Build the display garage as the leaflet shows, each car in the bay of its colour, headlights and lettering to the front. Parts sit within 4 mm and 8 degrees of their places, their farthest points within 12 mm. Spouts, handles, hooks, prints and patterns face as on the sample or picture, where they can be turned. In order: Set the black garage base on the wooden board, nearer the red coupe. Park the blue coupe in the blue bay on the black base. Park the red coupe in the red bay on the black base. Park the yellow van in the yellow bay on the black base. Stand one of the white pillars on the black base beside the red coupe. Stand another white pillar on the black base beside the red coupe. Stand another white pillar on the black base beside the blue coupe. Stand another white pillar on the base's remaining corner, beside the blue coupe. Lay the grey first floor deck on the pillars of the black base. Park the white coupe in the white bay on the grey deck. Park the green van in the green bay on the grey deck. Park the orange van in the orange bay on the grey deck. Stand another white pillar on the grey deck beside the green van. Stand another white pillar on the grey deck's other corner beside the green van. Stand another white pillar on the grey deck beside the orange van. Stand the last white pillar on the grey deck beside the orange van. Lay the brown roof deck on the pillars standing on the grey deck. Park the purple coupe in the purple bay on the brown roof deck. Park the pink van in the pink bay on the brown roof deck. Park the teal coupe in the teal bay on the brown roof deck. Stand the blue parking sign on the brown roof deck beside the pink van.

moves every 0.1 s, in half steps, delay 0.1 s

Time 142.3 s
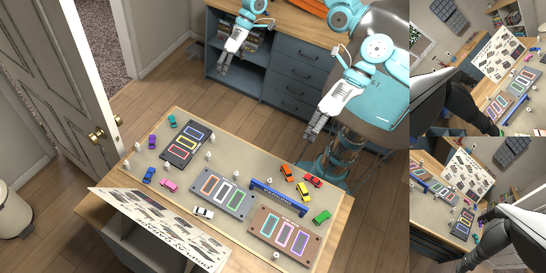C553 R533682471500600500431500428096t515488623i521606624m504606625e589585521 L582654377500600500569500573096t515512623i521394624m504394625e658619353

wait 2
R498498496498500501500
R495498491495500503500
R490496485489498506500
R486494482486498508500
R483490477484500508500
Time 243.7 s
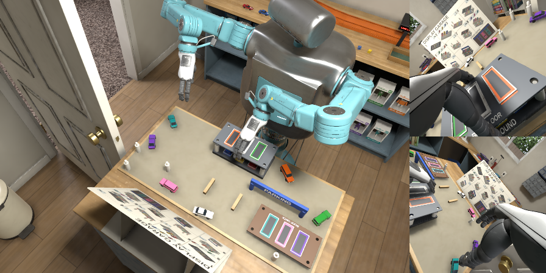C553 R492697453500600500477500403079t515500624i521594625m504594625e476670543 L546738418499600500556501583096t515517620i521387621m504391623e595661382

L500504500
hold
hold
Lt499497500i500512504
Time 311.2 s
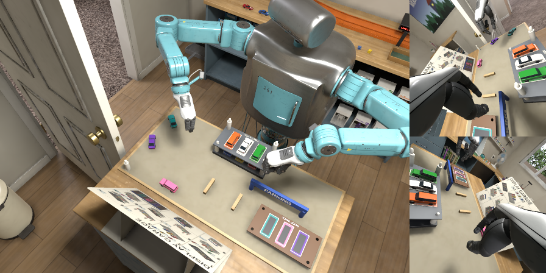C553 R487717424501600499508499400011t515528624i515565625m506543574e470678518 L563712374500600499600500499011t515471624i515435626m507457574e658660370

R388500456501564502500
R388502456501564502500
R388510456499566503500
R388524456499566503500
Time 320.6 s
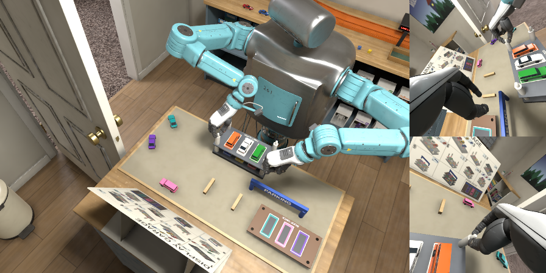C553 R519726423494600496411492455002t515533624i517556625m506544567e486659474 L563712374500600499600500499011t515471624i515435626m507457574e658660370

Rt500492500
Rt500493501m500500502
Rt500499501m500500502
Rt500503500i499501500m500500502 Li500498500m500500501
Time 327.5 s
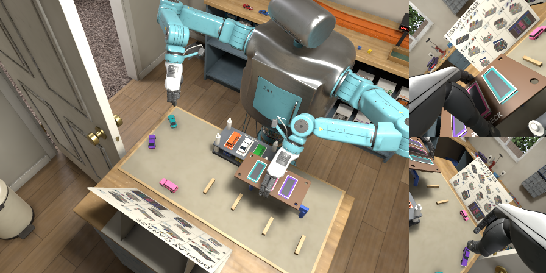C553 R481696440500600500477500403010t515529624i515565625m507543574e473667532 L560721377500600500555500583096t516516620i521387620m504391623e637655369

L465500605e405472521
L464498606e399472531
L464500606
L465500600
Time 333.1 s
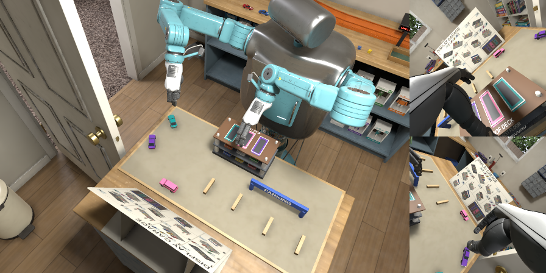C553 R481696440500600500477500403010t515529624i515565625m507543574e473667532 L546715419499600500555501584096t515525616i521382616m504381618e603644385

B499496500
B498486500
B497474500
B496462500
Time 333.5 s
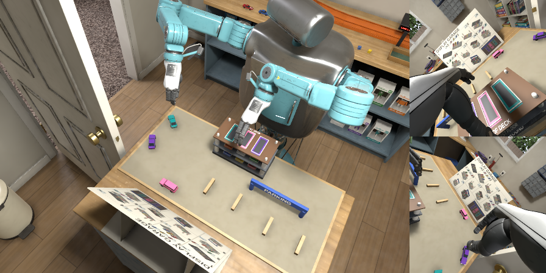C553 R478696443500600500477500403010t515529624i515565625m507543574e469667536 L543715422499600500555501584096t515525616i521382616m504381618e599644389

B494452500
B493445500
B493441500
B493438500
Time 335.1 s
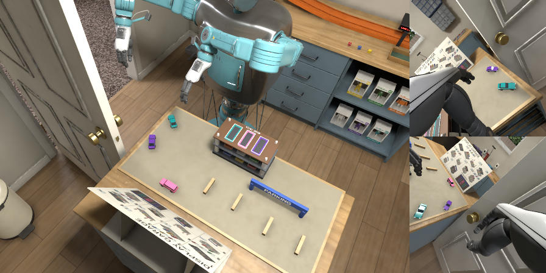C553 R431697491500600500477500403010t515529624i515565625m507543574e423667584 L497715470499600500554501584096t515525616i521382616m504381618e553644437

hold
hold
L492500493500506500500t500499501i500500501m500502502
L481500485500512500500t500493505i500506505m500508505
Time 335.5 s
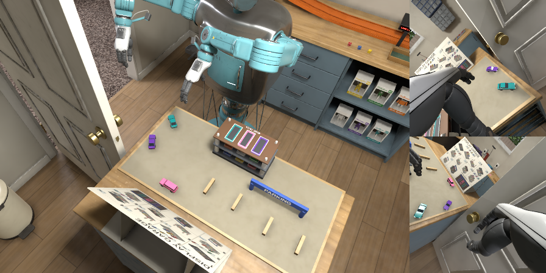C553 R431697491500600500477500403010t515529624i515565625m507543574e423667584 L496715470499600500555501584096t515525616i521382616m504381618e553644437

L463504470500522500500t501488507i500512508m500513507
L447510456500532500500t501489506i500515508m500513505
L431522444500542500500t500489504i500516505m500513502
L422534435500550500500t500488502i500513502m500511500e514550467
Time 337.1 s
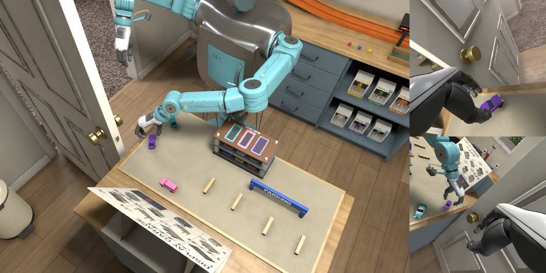C553 R431696491500600500477500403010t515529624i515565625m507543574e423667584 L453742435500600500600500505039t515482624i521428625m504428625e547678428

Li500499500
L499510498
L499530498
L501542497499498498500
L499542498
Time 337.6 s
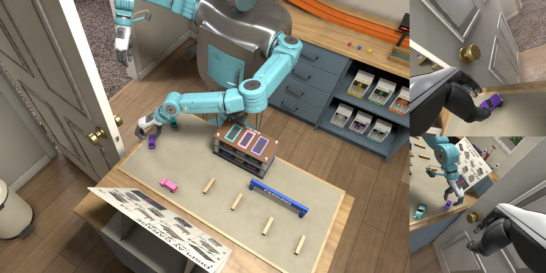C553 R431697491500600500477500403010t515529624i515565625m507543574e423667584 L453746435500600500600500506037t515479624i521428625m504428625e547681428

L499532498498500501500
L500526500
L502516499
hold
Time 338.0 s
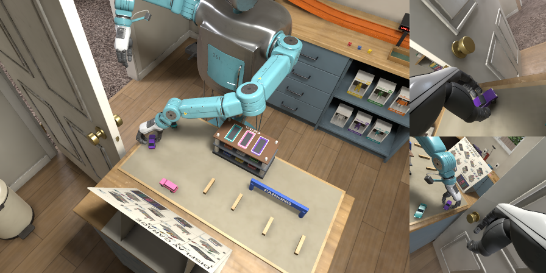C553 R431697491500600500477500403010t515529624i515565625m507543574e423667584 L453752435500600499600500506037t515479624i521428625m504428625e546684429

hold
hold
Lt500494500i500505500m500505500
Lt500490500m500510500
Lt500495500i500505500m500504500
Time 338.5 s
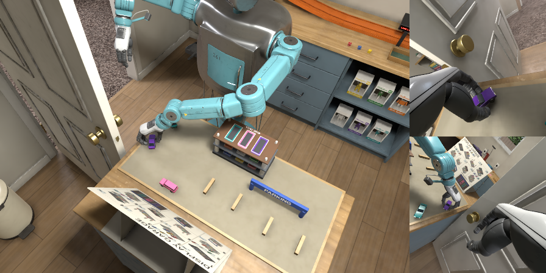C553 R431697491500600500477500403010t515529624i515565625m507543574e423667584 L453753435500600499600500506032t515476624i521430625m504430625e546685428

Lt500496500i500505500m500505500
Lt499500500i500503500m501500500
Lt500496499m500502500
Lt500491498i500503499m500502499
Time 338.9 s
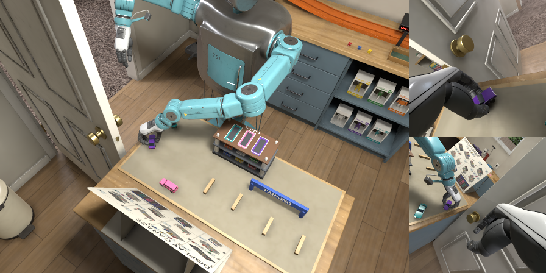C553 R431697491500600500477500403010t515529624i515565625m507543574e423667584 L453753435500600499600500506024t515473625i521434626m504434625e546684428

hold
L500496500t501491498i500504499m500504499
L500488500t501492498i500505499
L508474498
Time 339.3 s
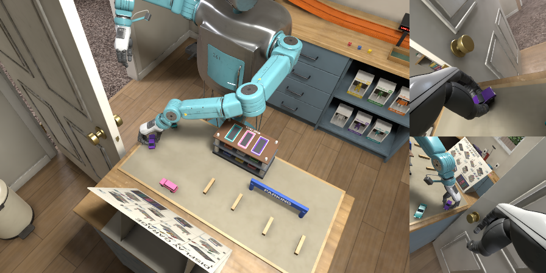C553 R431697491500600500477500403010t515529624i515565625m507543574e423667584 L453752435500600499600500506022t516471624i521434625m504434626e546684428

L524458494500504500500e524468485
L546440489500508500500e549458474
L569428486500512500500e572454466
L587424481502516499500e589460463
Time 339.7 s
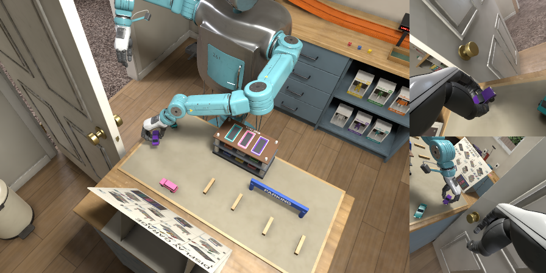C553 R431697491500600500477500403010t515529624i515565625m507543574e423667584 L460743433500600499600500502022t516471624i521434625m504435626e552679425

L597420478502518499500e603462468
L603420477502518499500
L606420477500518500500
L606430477501518497500
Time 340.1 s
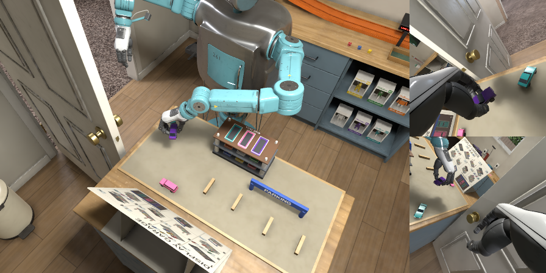C553 R431697491500600500477500403010t515529624i515565625m507543574e423667584 L483724428499600499599501488022t516471624i521434625m504435626e578670417

L605444476501518497500
L605460476501520497500e594500502
L607476475502520499500e592506507
L607490475502518499500e591512513
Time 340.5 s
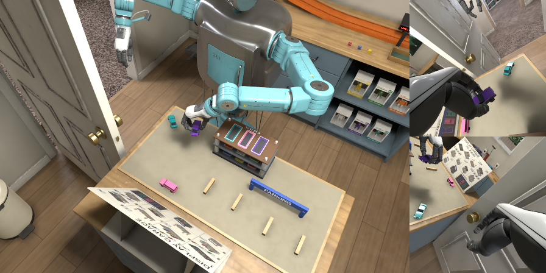C553 R431697491500600500477500403010t515529624i515565625m507543574e423667584 L502715423500600499597500477022t516471624i521434625m504435626e594669417

L605496476500518500500
L606500477499520498500
L605502476501520497500
L605502476501518497500
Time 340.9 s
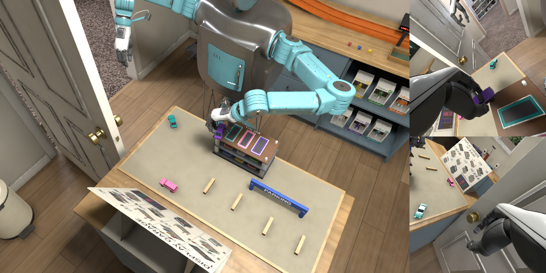C553 R431697491500600500477500403010t515529624i515565625m507543574e423667584 L524715418499600499593500464022t516471624i521434626m504435626e613673420

L605500476502518499500
L603502477502518499500
L599502477499518498500
L584510480499514498500
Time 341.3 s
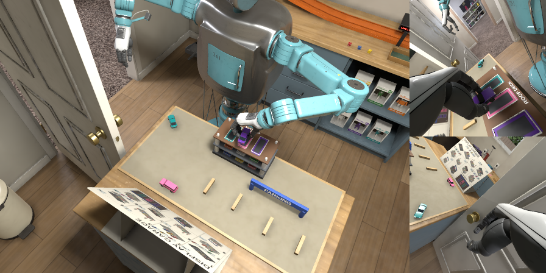C553 R431697491500600500477500403010t515529624i515565625m507543574e423667584 L546715413499600500588501452022t516471624i521434626m504435626e628677427

L566522483501512497500
L542528489
L520524494500504500500
L508516498
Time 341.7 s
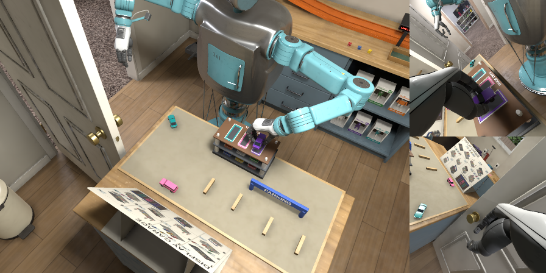C553 R431697491500600500477500403010t515529624i515565625m507543574e423667584 L558719410500600500584500446022t516471624i521434626m504435626e635680432

Lt499493498m500504498
L500500500499500498500
hold
hold
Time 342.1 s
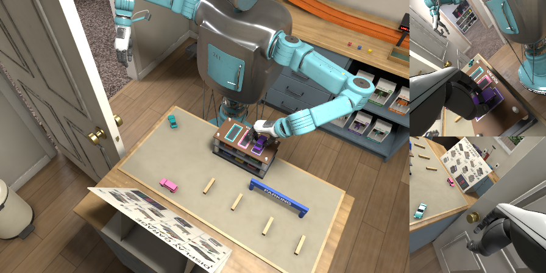C553 R431697491500600500477500403010t515529624i515565625m507543574e423667584 L558720410500600499584500446022t515472624i521435625m504435625e636680432

L500506500
L503512501502500499500
L503514501
L502510499
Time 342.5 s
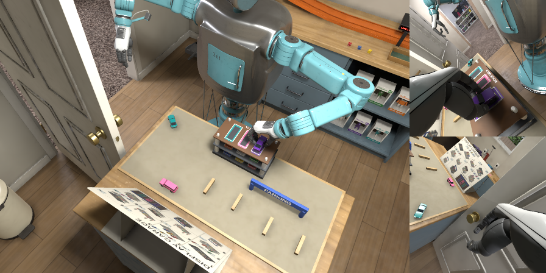C553 R431697491500600500477500403010t515529624i515565625m507543574e423667584 L559722410501600500584500446022t515472624i521435625m504435625e636680432

L500506500
L500506500
hold
L500504500
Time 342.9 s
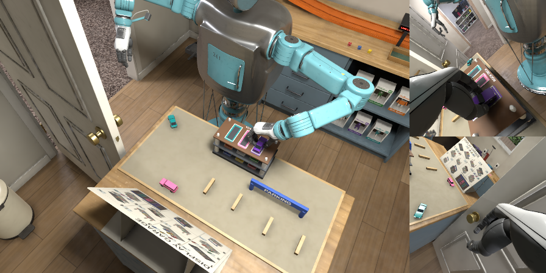C553 R431697491500600500477500403010t515529624i515565625m507543574e423667584 L559723410501600500584500446022t515472624i521435625m504435625e636681432

hold
hold
Lt501494499i500503499m500502500
L502502499498502501500t500498500i500501500m500501500
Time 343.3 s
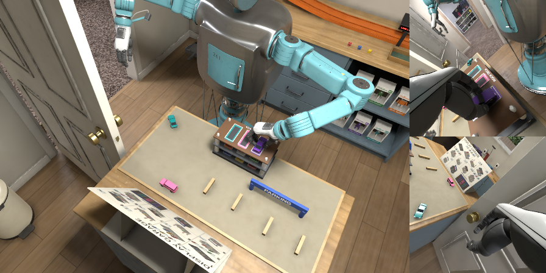C553 R431697491500600500477500403010t515529624i515565625m507543574e423667584 L559723410500600500584500446022t515472624i521435625m504435624e636681432

Lt500501500i500499500m500499500
L500504500500500500500t500501500i500498500
Lt500502500i500498500m500498500
Li500497500m500497500
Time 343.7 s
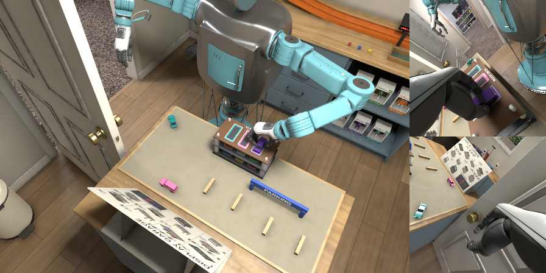C553 R431697491500600500477500403010t515529624i515565625m507543574e423667584 L559723410500600500584500445025t515474625i521434625m504435624e636681433

Lt500504500i500496500m500494501
Lm500494501
Lm500494501
L500500500i500498500m500495501
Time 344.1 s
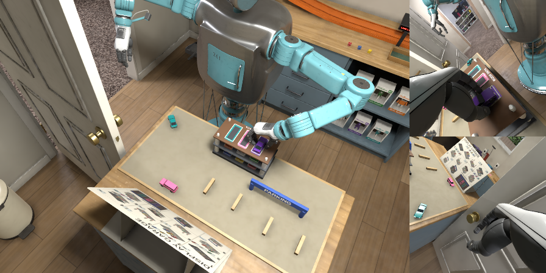C553 R431697491500600500477500403010t515529624i515565625m507543574e423667584 L559724410500600500584500445033t515478625i521430625m504429625e636681432

L500492500t500502500i500497500
L499482498
L492466498500496500500t500501500
L484452495500492500500
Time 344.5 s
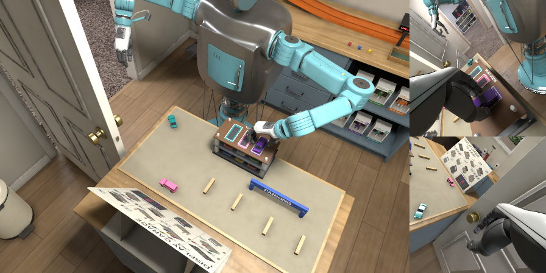C553 R431697491500600500477500403010t515529624i515565625m507543574e423667584 L559721410500600500584500445037t515479625i521427625m504427625e636680432

L463450490500482500500
L440456482500470500500
L419474475500460500500e460478472
L404488470500452500500e453476471
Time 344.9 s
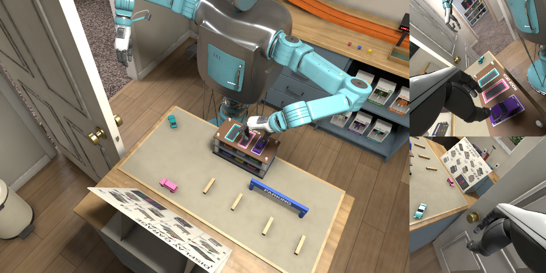C553 R431697491500600500477500403010t515529624i515565625m507543574e423667584 L549712408500600500592500460038t515479625i521427625m504427625e631678429

L397496469498448501500e443476469
L394500468498446501500
L393508466499446503500
L393518466499446503500
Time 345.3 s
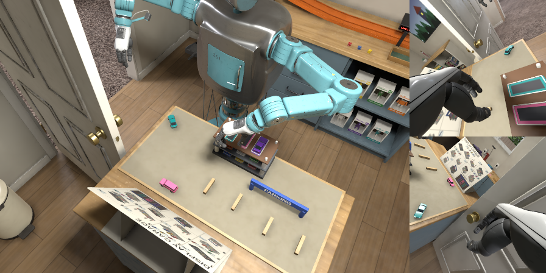C553 R431696491500600500477500403010t515529624i515565625m507543574e423667584 L528711401501600500600499496038t515479625i521427625m504427625e619673423

L394536468500446500500
L394552468500446500500
L394564468498446501500e398496484
L394572468498446501500e386498491
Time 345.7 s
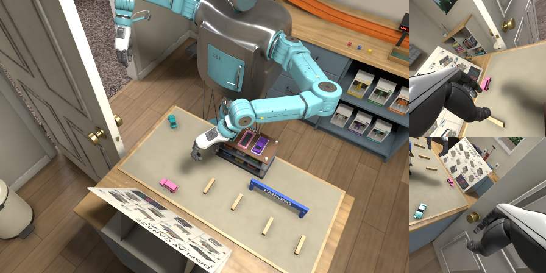C553 R431697491500600500477500403010t515529624i515565625m507543574e423667584 L505719394501600501594499535038t515479625i521427625m504427625e601671418

L394576468498446501500
L396576467498446501500
L406570469498450501500
L418560474498458501500
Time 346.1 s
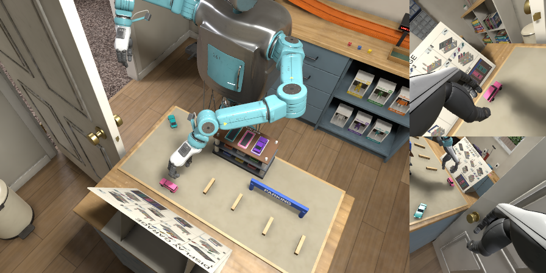C553 R431697491500600500477500403010t515529624i515565625m507543574e423667584 L483734388500600501574499567038t515479625i521427625m504427625e576673417

L440544482498470501500
L464530488497480499500
L485516492497490499500
hold
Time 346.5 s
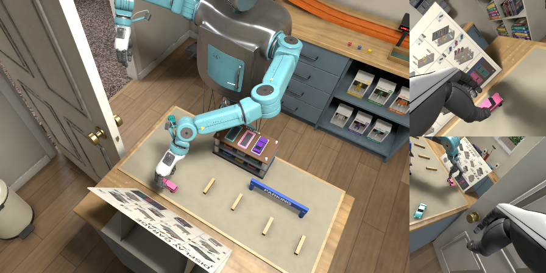C553 R431697491500600500477500403010t515529624i515565625m507543574e423667584 L472742384500600500559499581038t515479625i521427625m504427625e556680423

hold
hold
L500502500
L500504500
L502520499500498500500
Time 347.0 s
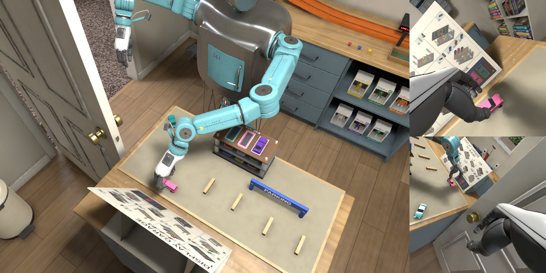C553 R431697491500600500477500403010t515529624i515565625m507543574e423667584 L472742384500600500559500581038t515479625i521427625m504427625e556680423

L504538495500496500500
L503544496
L502538499
L501530502
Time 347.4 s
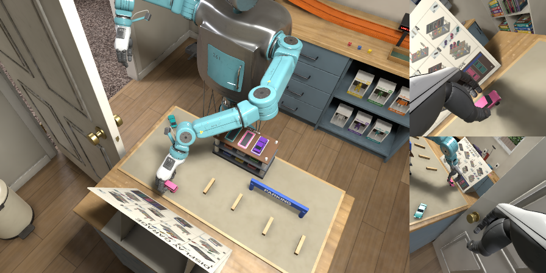C553 R431697491500600500477500403010t515529624i515565625m507543574e423667584 L473748383500600500557500582038t515479625i521427625m504427625e555683423

L500522500e495506503
hold
hold
L500500500
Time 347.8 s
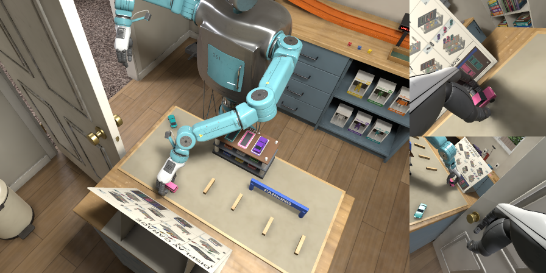C553 R431697491500600500477500403010t515529624i515565625m507543574e423667584 L473753384500600500558500582038t515479625i521427625m504427625e555685424

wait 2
Lt500494500i500505500m500504500
Li500510500m500510500
Li500505500m500506500
Lt500495500i500505500m500504500
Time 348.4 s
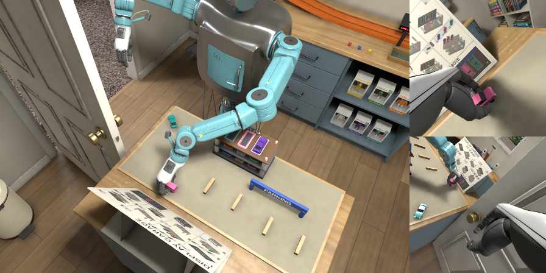C553 R431697491500600500477500403010t515529624i515565625m507543574e423667584 L473753384500600500558500582026t515475625i521433626m504433625e555685424

Lt500498500i500503500m500503500
Lt500497499i500503499m500501500
Lt500493498i500505498m500502499
hold
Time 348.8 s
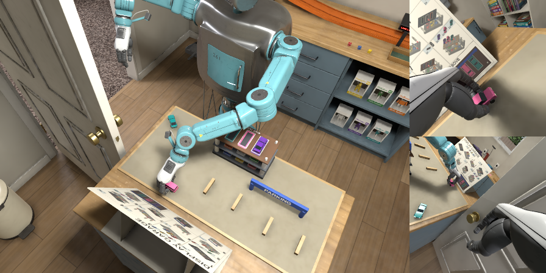C553 R431697491500600500477500403010t515529624i515565625m507543574e423667584 L473753384500600500558500582024t515474625i521435625m504435625e555685424

L500498500t501492498i500505499m500503499
L500490500
L509474504500504500500
L522458511500512500500
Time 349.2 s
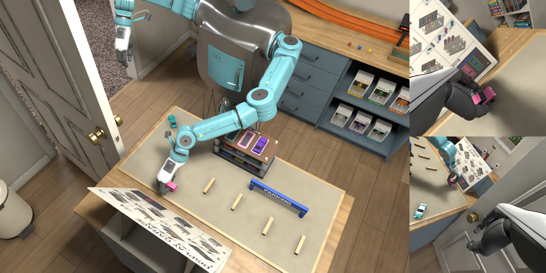C553 R431697491500600500477500403010t515529624i515565625m507543574e423667584 L473752384500600500558500582022t515472624i521436625m504435625e555685423

L542440519500524500500
L563428528500538500500
L581422536501548502500e618450475
L592420544503554501500
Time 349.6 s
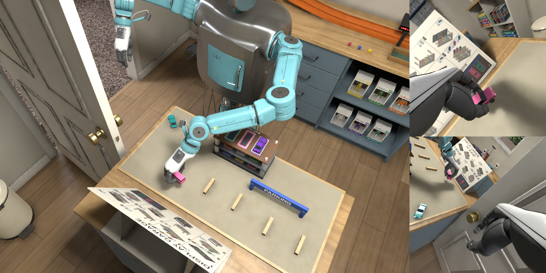C553 R431697491500600500477500403010t515529624i515565625m507543574e423667584 L483739388500600499573501568022t516473624i521436625m504435625e568677418

L598422547502558499500
L598428547502560499500
L600440546502560499500
L600456546502560499500
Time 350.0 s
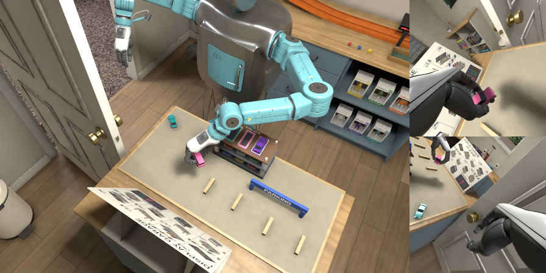C553 R431697491500600500477500403010t515529624i515565625m507543574e423667584 L503723398500600499594501533022t516473624i521436625m504435625e595671417

L600474546502560499500
L597488546502560499500
L597498546502560499500e572518525
L600500546502558499500e568514529
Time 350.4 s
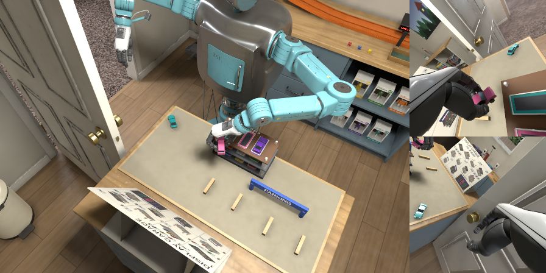C553 R431697491500600500477500403010t515529624i515565625m507543574e423667584 L524718407499600499600501491022t516473624i521436625m504435625e615674421

L594500545502556499500e558512528
L584500539502550499500
L566502530502540499500
L544504519502528499500
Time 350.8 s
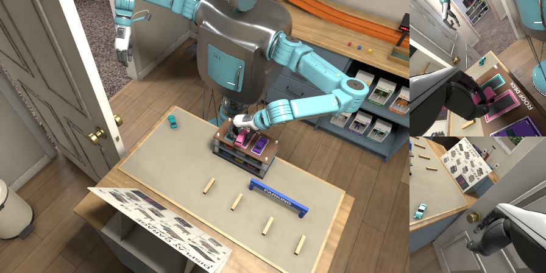C553 R431697491500600500477500403010t515529624i515565625m507543574e423667584 L544719417499600500588501452022t516473624i521436625m504435625e629678428

L524506512501516497500
L510510506
L503510501
hold
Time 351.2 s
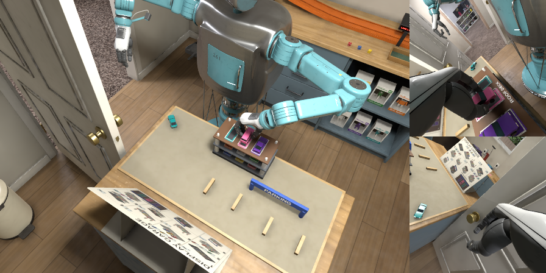C553 R431697491500600500477500403010t515529624i515565625m507543574e423667584 L547720418500600500584500446022t516473624i521436625m504435625e631678429

hold
L500502500
hold
L500500500
hold
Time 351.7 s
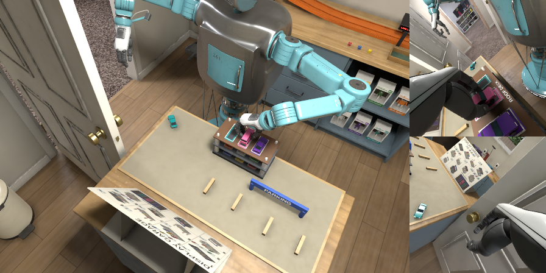C553 R431697491500600500477500403010t515529624i515565625m507543574e423667584 L547721418500600500584500446022t516473624i521436625m504435625e631679429

L500502500500502500500
L498506501500504500500
L498508501
L500508500
L500508500
